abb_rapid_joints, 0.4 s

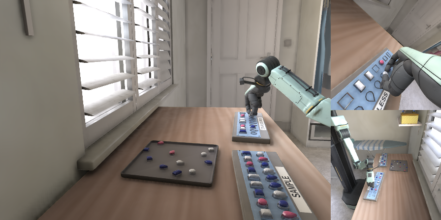R joints 31 14 112 -25 -98 35, 501 -337 44, 0 0 -100, 25 -97 0, 3, tips 22 39 129, 25 69 131, 8 53 80, -13 50 71. Torso joints 533. Base. Camera 534 831 333, 31 -93 -22, -95 -31 -3
MoveAbsJ [31.0,14.2,112.2,-25.1,-97.6,35.0], vmax, fine, tool0;
g_MoveTo 2.7;
Set_thumb [22.2,39.2,128.6];
Set_index [25.0,69.2,130.9];
Set_middle [7.9,52.7,80.2];
Set_ring [-13.3,50.2,70.7];
Set_torso [533.1];
Set_base [0.0,0.0,0.0];

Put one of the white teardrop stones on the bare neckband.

MoveAbsJ [31.4,13.3,112.3,-25.0,-96.2,34.6], vmax, fine, tool0;
g_MoveTo 0.0;
Set_thumb [22.9,42.7,127.3];
Set_index [25.4,66.1,129.5];
Set_middle [7.9,52.7,80.1];
Set_ring [-13.3,50.3,70.6];
